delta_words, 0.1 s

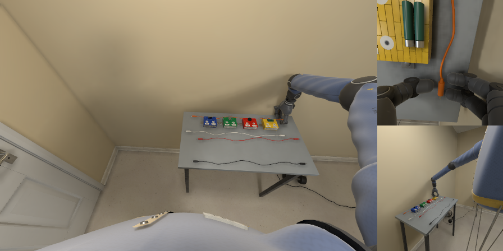R 696 892 730, 12 99 -1, 5 0 100, 20, tips 0 -22 158, 15 21 160, -15 21 160. Base. Camera 900, 0 80 60, 100 1 0

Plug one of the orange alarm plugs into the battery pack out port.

R down 3 tipaway 0 open 1t500500501i500501500m500501500 B500500500
